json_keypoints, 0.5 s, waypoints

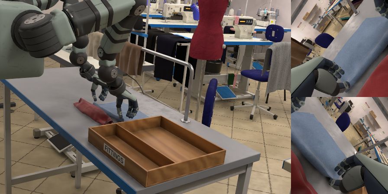R 448 -102 856, 0 0 -100, 100 2 0, 20, tips 13 23 104, 18 56 105, 3 56 105, -10 56 102. L 448 99 859, 0 0 -100, -100 2 0, 20, tips 13 -23 104, 17 -56 105, 3 -55 105, -10 -56 102. Base. Camera -320 -1207 1354, 59 75 -30, 80 -59 9
{"right": {"points": [447.8, -101.6, 975.6, 428.0, -102.7, 855.6, 468.3, -101.8, 855.7], "thumb": [12.5, 22.9, 104.4], "index": [17.8, 55.8, 105.1], "middle": [3.3, 55.6, 105.0], "ring": [-10.1, 56.0, 102.0]}, "left": {"points": [448.7, 98.7, 979.2, 428.6, 99.0, 859.3, 468.2, 98.1, 859.2], "thumb": [12.7, -23.3, 104.3], "index": [17.4, -55.5, 105.2], "middle": [3.0, -55.4, 105.2], "ring": [-10.1, -56.0, 102.3]}, "base": [0.0, 0.0, 0.000]}

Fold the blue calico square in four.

{"right": {"points": [449.3, -101.7, 985.6, 427.5, -102.8, 865.6, 471.9, -101.8, 865.7], "thumb": [12.5, 20.2, 104.4], "index": [17.8, 57.5, 105.1], "middle": [3.3, 57.7, 105.0], "ring": [-10.1, 58.7, 102.0]}, "left": {"points": [450.9, 98.5, 989.6, 428.0, 98.9, 869.7, 473.2, 97.9, 869.6], "thumb": [12.7, -20.4, 104.3], "index": [17.4, -58.3, 105.1], "middle": [3.0, -58.2, 105.1], "ring": [-10.1, -58.1, 102.3]}, "base": [-0.1, 0.0, 0.000]}
